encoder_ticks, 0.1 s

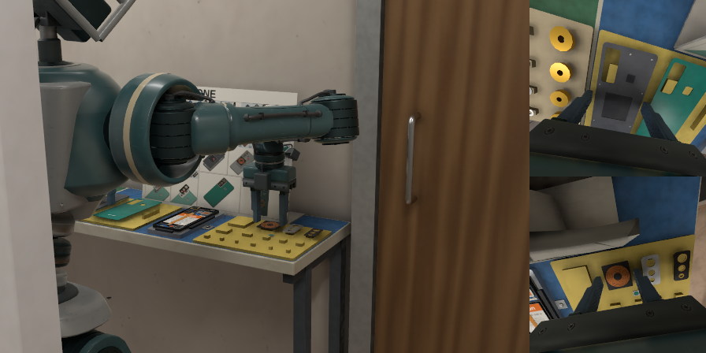R joints 89 36 -101 92 -92 78 -126, 491 -163 29, 0 0 -100, 5 -100 0, 54. L joints 88 62 -100 106 -95 78 -133, 435 301 30, 0 0 -100, 4 -100 0, 85. Torso joints 395. Base. Camera -867 -924 527, 84 48 -25, 49 -87 -1
3058,2458,895,3098,1005,2936,611,54,3044,2754,908,3258,969,2941,537,85,395,0,0,2048

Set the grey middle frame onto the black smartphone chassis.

3058,2458,895,3098,1005,2936,610,54,3041,2752,908,3255,968,2938,536,85,395,0,0,2048
